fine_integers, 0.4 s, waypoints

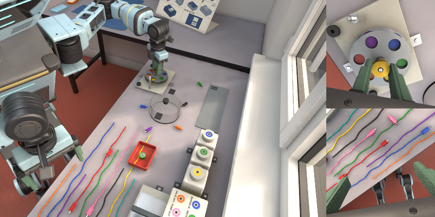R 499 9 199, 0 0 -100, 0 -100 0, 110. L 211 600 68, 0 0 -100, 98 -18 0, 28. Base. Camera 858 3 732, -48 49 -73, 67 74 6
49857,893,19908,31415,-17,7,11000,21061,60021,6777,24082,20163,27,2784,0,0,0

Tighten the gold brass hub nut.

49855,881,19889,31413,-20,5,11000,21057,59996,6836,30507,7441,19,0,-10,8,1
